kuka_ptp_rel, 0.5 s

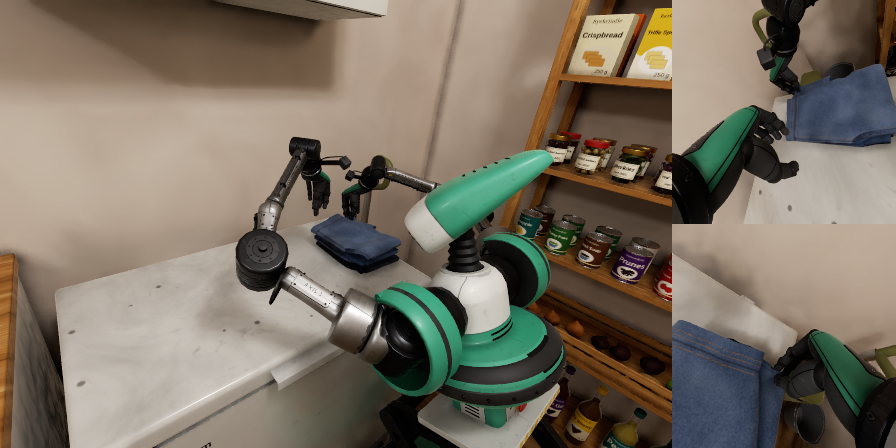R joints 124 42 -83 90 -102 84 -127, 653 -146 925, -10 8 -99, 99 -6 -10, 1, tips 15 35 124, 22 50 126, 4 52 126, -13 47 122, -28 49 109. L joints 132 36 -77 85 107 -80 0, 578 52 1029, -2 1 -100, -56 83 2, 45, tips 15 -17 125, 21 -77 126, 4 -77 125, -13 -77 122, -28 -79 109. Torso joints 86. Base. Camera -138 620 1420, 67 -60 -44, -64 -77 8

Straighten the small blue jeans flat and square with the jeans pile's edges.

R: PTP_REL {A1 0.17, A2 0.26, A3 -0.03, A4 0.81, A5 -0.22, A6 0.64, A7 1.91}
R: GRIP(0.0)
